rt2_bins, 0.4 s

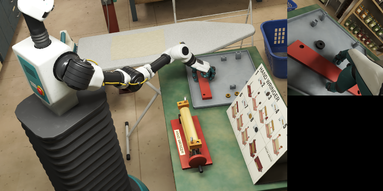R 659 -233 29, 0 -1 -100, 74 -67 0, 63, tips 15 8 125, 24 86 126, 6 86 126, -10 40 66, -21 39 60. Base. Camera -482 -1218 1291, 45 60 -66, 71 -69 -14

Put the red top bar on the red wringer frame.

0 128 128 124 128 128 128 88 128 128 128 128 128 128 128 128 128 128 128 128 128 128 128 128 128 128
